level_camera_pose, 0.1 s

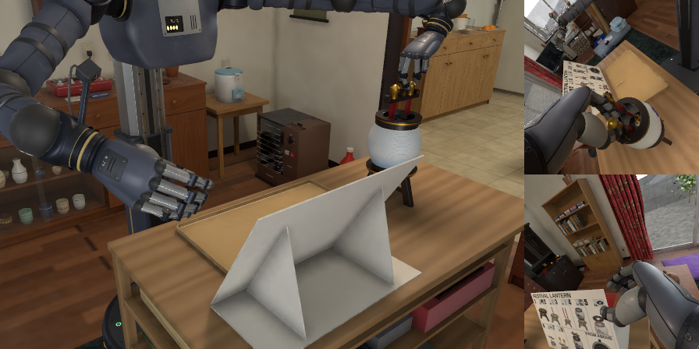R -95 293 619, 73 48 48, 56 -1 -83, 34, tips 15 23 125, 21 71 125, 4 71 125, -12 72 122, -28 74 109. L 394 295 1237, 0 100 0, 81 0 59, 15, tips 15 -31 124, 23 -59 124, 6 -62 125, -10 -42 56, -22 -42 51. Base. Camera 618, 0 41 91, 100 -1 0
R476573405573548548556499417034t500500500i500500500m500500500r500500500l500500500 L598574559500600500581500559015t500500500i500500500m500500500r500500500l500500500 B500500500

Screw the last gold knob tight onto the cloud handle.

Rm500499500 L599573559500600500580500560001t500498500i500501500m500502500l501501501
